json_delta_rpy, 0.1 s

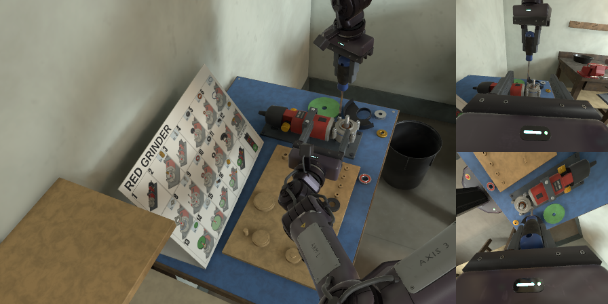R 421 -227 225, -3 -5 -100, 92 -40 -1, 33. L 412 -54 192, 0 -100 1, -100 0 0, 75. Base. Camera 269 607 898, 36 -55 -75, -90 -43 -12

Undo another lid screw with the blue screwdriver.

{"right": {"position": {"x": -0.3, "y": -0.1, "z": 0.2}, "rotation": {"roll": -0.2, "pitch": 0.0, "yaw": -12.7}, "grip": 0.00}}
